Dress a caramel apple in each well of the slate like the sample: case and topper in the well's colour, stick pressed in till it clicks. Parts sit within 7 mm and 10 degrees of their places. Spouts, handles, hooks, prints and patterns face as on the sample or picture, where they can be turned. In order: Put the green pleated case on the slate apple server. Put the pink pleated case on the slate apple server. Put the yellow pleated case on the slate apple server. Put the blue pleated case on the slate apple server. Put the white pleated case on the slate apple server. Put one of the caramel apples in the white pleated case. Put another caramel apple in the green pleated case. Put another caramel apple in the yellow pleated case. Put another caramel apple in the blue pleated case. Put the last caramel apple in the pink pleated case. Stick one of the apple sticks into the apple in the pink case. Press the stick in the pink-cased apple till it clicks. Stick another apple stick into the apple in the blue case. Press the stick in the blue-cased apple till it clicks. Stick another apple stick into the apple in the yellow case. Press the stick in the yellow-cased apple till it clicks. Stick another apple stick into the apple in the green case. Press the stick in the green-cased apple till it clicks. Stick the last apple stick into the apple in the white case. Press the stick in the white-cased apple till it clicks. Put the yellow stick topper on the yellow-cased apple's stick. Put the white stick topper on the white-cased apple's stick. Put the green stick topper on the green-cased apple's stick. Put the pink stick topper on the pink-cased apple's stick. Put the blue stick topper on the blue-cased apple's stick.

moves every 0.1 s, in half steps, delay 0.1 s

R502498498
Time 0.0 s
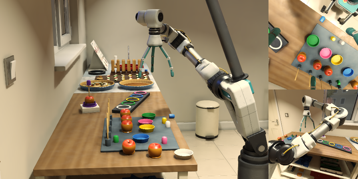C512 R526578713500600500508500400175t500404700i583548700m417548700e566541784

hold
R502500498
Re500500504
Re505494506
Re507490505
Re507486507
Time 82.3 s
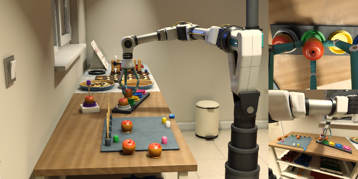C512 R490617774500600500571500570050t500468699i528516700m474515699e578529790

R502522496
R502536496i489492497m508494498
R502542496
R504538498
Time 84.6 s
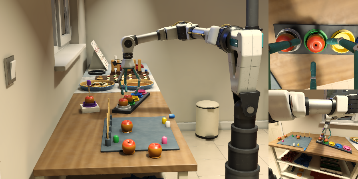C512 R490613768499600500571501570074t500457700i538521700m463522700e576526789

R500484355
R501494349e447488469
R501496349e438486462
R501496347e438484458
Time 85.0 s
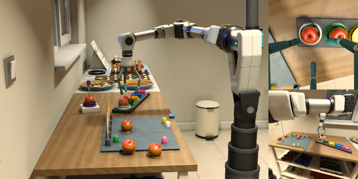C512 R490611747499600501571500570074t500456700i538521700m463522700e568524784

R503496347
R503498349
R501498349
R501498349
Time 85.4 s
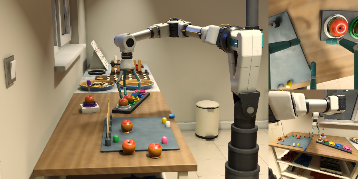C512 R490611723500600501571500570074t500456700i538521700m463522700e557522776

R501498347e427494429
R501496347e428492423
R503498347e430490416
R503496349e431494410
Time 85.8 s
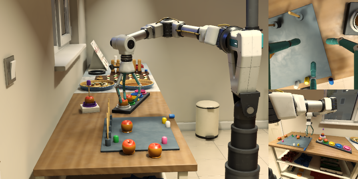C512 R490611700500600500571500570074t500456700i538521700m463522700e545521764

R503498349e432494402
R501498349
R501500349
R502510357
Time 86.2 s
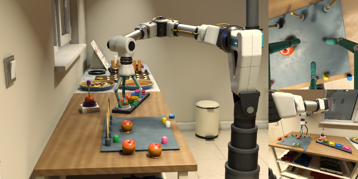C512 R490611676500600501571500570074t500456700i538521700m463522700e535519747

R501522371
R503536411
R503540449
R502530480
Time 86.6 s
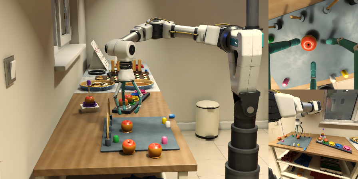C512 R490615658500600501571500570074t500456700i538521700m463522700e529522735

R503518494
hold
hold
hold
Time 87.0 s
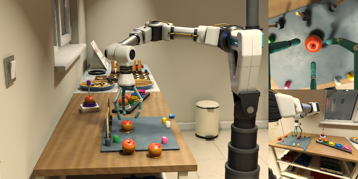C512 R490618657500600500571500570074t500456700i538521700m463522700e529524734

hold
R502512500
R502526500t500503500i497499500m502498500
R502544500t500505500i495498500m504497500
R502552498t500505500m504497500
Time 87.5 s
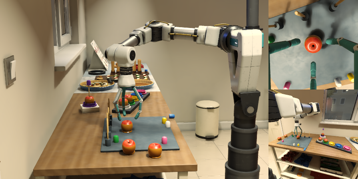C512 R490620657500600500571500570071t500458700i536521700m464521700e528526734

R502550498t500505499i494496499m506497499
R502540498t500501500i499499500m501500500
R502526500i501500500
hold
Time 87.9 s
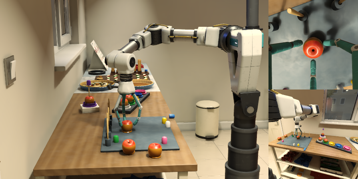C512 R490628657500600500571500570061t500463699i531518700m468519699e528529733

hold
Rt500503500i497498500m502498500
Rt500505500i495497500m504497500
Rt500505500m504497500
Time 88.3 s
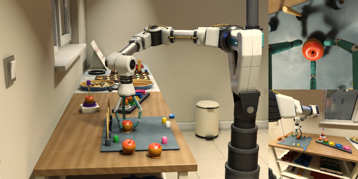C512 R490629657500600500571500570060t500464700i531518700m468518700e528530733

Rt500505500i495497500m505498500
Rt500501500i495497500m505498500
Rt500502499i497498499m503498499
Rt500507499i492496498m508495498
R502498498t500510498i489494497m511494497
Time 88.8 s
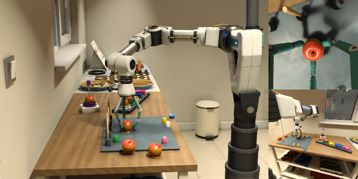C512 R490629657500600500571500570052t500467699i528516700m472516700e528530733

hold
hold
R502480498m510493497
R502458500e503476506
R503424506e508458515
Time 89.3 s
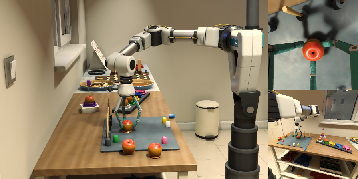C512 R490628657500600500571500570051t500469699i527516700m472516699e528529733

R504400520e515450531
R505398554e528450558
R507414590e540458582
R508440620
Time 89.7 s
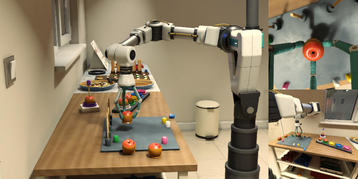C512 R490615661499600500571501570051t500469699i527516700m472516699e531521740

R509460638
R512478644
R510486648
R512494647
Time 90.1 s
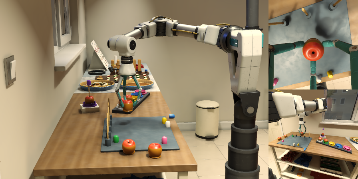C512 R491609683499600500571501570051t500469699i527516700m472516699e541519758

R510496648e576510595
R510498648e579510591
R510498648e582510582
R510498648e582512574
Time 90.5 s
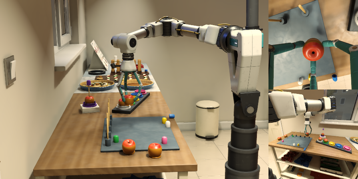C512 R492608706499600500571501570051t500469699i527516700m472516699e554521772

R510498648e581514568
R510496648e580516562
R510496648e578516555
R510496648
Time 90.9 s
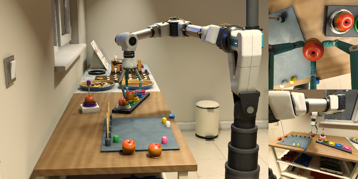C512 R493609729499600500571501570051t500469699i527516700m472516699e566523783

R510496648
R510498648
R512498647
R513498649
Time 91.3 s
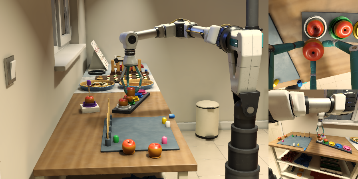C512 R494608753499600500571501570051t500469699i527516700m472516699e577525789

R513496649
R510496648e540510518
R510500646e530506515
R509512638e519506508
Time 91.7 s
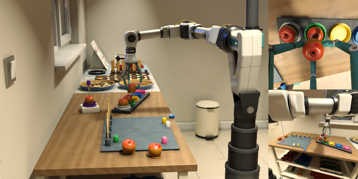C512 R495609776500600499571501570051t500469699i527516700m472516699e584527793

R510524622
R508536586
R504540546
R504532518
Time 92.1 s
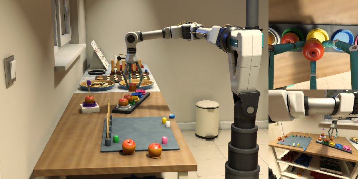C512 R496613795500600499571501570051t500469699i527516700m472516699e586529793

hold
hold
hold
hold
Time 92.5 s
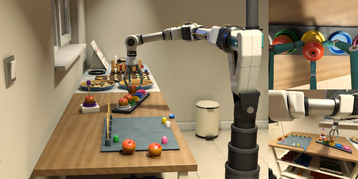C512 R496617796500600500571500570051t500469699i527516700m472516699e586529793

hold
hold
R502494496
Ri489493497
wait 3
R504508496
R504522496
R504536496
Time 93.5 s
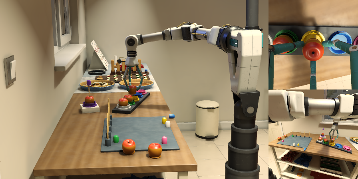C512 R496617796500600500571500570050t500469699i527516700m472516699e586530793

R502542498
R504540498
R502532498t500506499i492495498m507495499
R504520498t500502500i497498500m502498500
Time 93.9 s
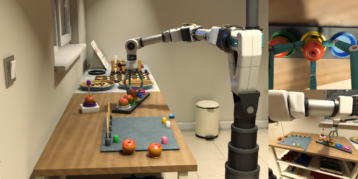C512 R496624796500600500571500570051t500469699i527516700m472516699e585531793

Rt500499500i501500500m499500500
Rt500499500i501501500m499501500
Rt500498500i502501500m499501500
Rt500498500i502501500m498501500
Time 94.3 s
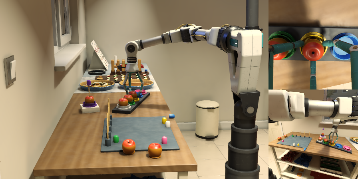C512 R496626796499600500571500570055t500466700i529517700m470517700e584532793

Rt500495500i505503500m496503500
Rt500494500i506503500m495503500
hold
hold
hold
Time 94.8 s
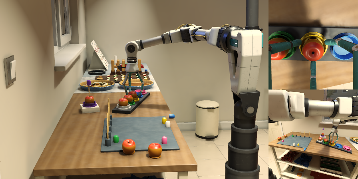C512 R496626796500600500571500570068t500460700i535520700m465520700e584532793

hold
R502478498
R502456496t500497500i502501500m498501500
R503426486i503502500m497502500
R503410468m498501500
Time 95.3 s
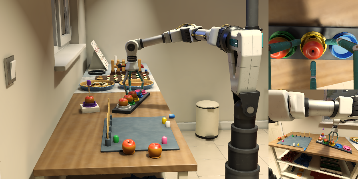C512 R496621795499600500571500570072t500458700i536521700m464521700e585531793

R501420430
R500444394
R499470365e477484492
R498484352e471484489
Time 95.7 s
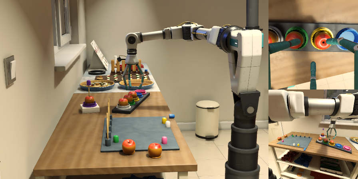C512 R496611782499600500571500570073t500457700i538522700m463521700e585528793

R499492347e460484484
R499496345e454488480
R499496345e447488475
R499496345
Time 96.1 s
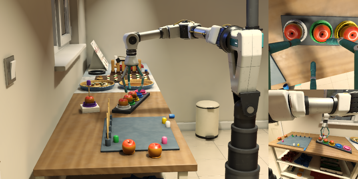C512 R496611759499600501571500570073t500457700i538522700m463521700e579526790

R501496345
R501498345
R501498345
R499498345e423486449
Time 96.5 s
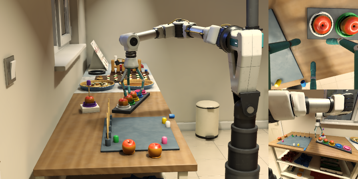C512 R495611735499600501571500570073t500457700i538522700m463521700e568524784

R499498345e422484441
R499498345e419482436
R499496345
R499498347
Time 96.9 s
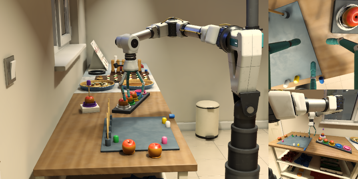C512 R495611711500600501571500570073t500457700i538522700m463521700e555521774

R501498347
R501498345
R499496345
R499496345e430496398
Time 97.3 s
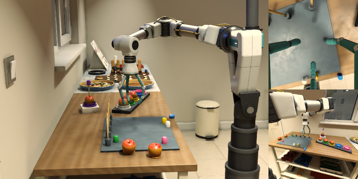C512 R494611687500600501571500570073t500457700i538522700m463521700e542520760

R499498345e433496390
R499498345e439496385
R499498345e444502383
R501498345e450504378
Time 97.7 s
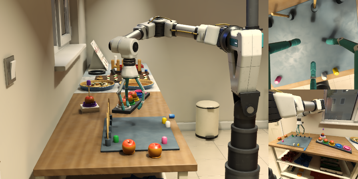C512 R494611664500600501571500570073t500457700i538522700m463521700e532519741

R501498345e455508374
R499498345e463508371
R499496347
R499496345
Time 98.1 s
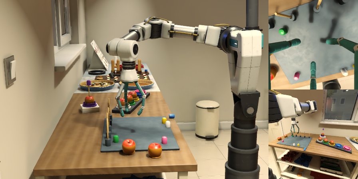C512 R493611640500600501571500570073t500457700i538522700m463521700e525520720

R501498345
R499498345
R501502347
R501506349
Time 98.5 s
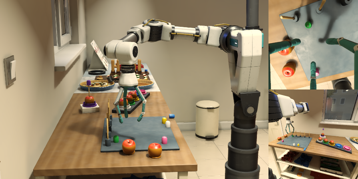C512 R493611616500600501571499570073t500457700i538522700m463521700e524522698

R500520361
R500536379
R502550417
R502550456
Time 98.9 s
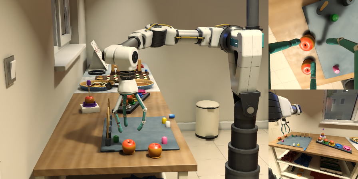C512 R493615597500600501571499570073t500457700i538522700m463521700e526528678

R502536482
R502520496
hold
R502502500
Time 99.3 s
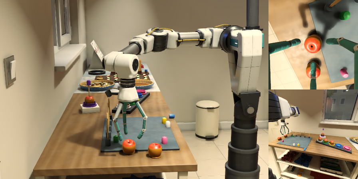C512 R493620594500600500571500570073t500457700i538522700m463521700e527531675

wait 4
R502498502
hold
hold
hold
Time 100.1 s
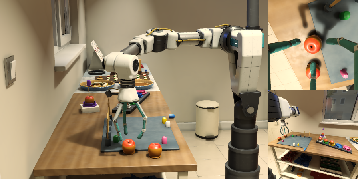C512 R492620595500600500571500570073t500457700i538522700m463521700e527531676

hold
R502496496504500500500
R501492494510500499500
R503492486520500500500
R504494478528500499500
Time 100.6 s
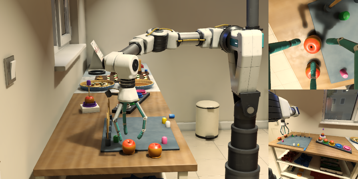C512 R492620595500600503571498570073t500457700i538522700m463521700e528531672

R504502480526500499500
R506508481522500500500
R506512483516498502500e532548441
R503520492512500501500t500503500i497498500m503499500e528572457
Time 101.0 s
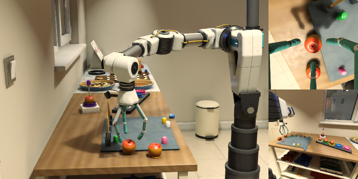C512 R492620593501599516571488569073t500457700i538522700m463521700e534534658

R504536504t500505500i496497500m504498500e516578476
R501548514506502499500t500501500i499499500m501499500e511564491
R502550516t500505499i493496499m507496499
R501542512t500501500i498499500m502499500
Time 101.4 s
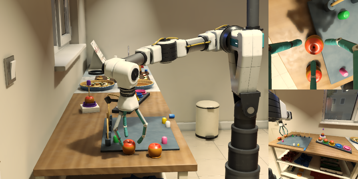C512 R493626593501598520571485569067t500460699i535520700m466520700e536545656

R503526506t500505499i495497499m505497499
Rt500499500i502501500m498501500
hold
Rt500502501i498499501m502499501
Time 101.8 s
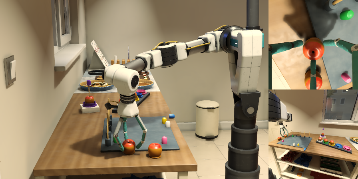C512 R493630594501598521571485569060t500463699i532518699m469518699e536547656

Ri496498500
Rt500505500i496498500m504498500
Rt500505500i495498500m505497500
Rt500501500i496498500
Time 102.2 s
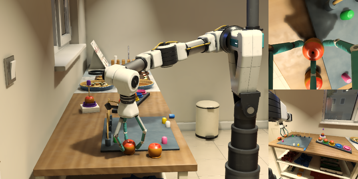C512 R493631594500598521571485569054t500467700i529517700m472517700e536547656

Rt500502499i498498499m502498499
Rt500506499i493495498m507496498
Rt500510498i489494497m511494497
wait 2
R502478502i490493497
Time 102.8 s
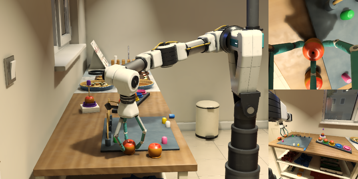C512 R493631594500598521571485569051t500469699i528516699m473516699e536547656

R502456502
R503420508498500500500
R504394518496500500500
R505388550
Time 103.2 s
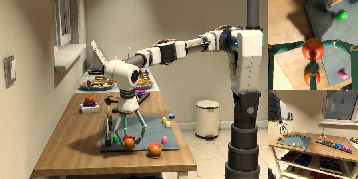C512 R493621595500598520571486569050t500468699i528516699m473516699e534542660

R506398584496500500500
R508422618496502500500
R510444640496502498500
R511466652496502498500
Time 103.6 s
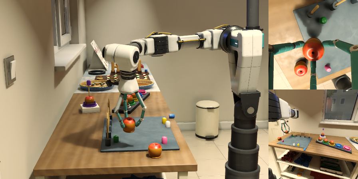C512 R493608609500598517571488569050t500468699i528516699m473516699e526536680

R511480656496500498500
R513490655496500498500
R513494655496500498500
R513496653496500498500
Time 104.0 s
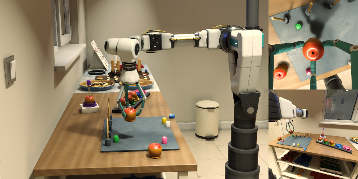C512 R494606634500599514571490569050t500468699i528516699m473516699e523536708

R511498654
R511498652498500498500
R511498652498500498500
R511498654496500498500
